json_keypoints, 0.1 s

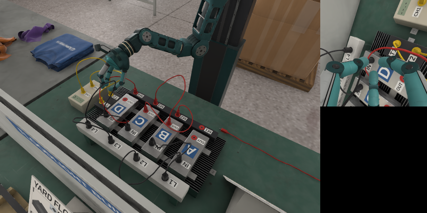R 512 -232 220, 53 -18 -83, -82 14 -56, 22, tips 0 -19 152, 16 9 153, -17 10 153. Base. Camera 902 279 769, -57 -36 -74, -56 83 3
{"arm": {"points": [447.5, -210.3, 318.7, 528.8, -235.2, 231.4, 494.6, -229.4, 208.0], "thumb": [0.0, -19.3, 152.3], "index": [16.4, 9.5, 152.6], "middle": [-16.8, 9.7, 152.8]}, "base": [0.0, 0.0, 0.000]}

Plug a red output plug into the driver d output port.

{"arm": {"points": [460.4, -215.3, 295.6, 542.8, -242.3, 210.0, 509.4, -233.6, 185.5], "thumb": [0.0, -19.7, 152.3], "index": [16.5, 9.5, 152.5], "middle": [-16.9, 10.1, 152.9]}}
